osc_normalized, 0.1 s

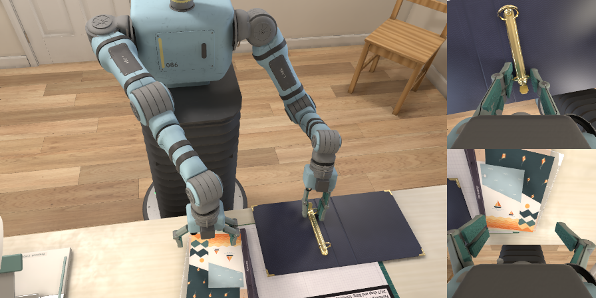R 523 1 99, 0 0 -100, 0 -100 0, 120. L 437 327 33, 34 -6 -94, -20 -98 0, 34. Camera 948 -37 928, -66 12 -75, 15 99 2

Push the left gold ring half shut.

[0.000, 0.000, 0.000, 0.000, 0.000, 0.000, -1.00, -0.060, 0.002, -0.003, 0.000, 0.000, 0.000, 0.53]
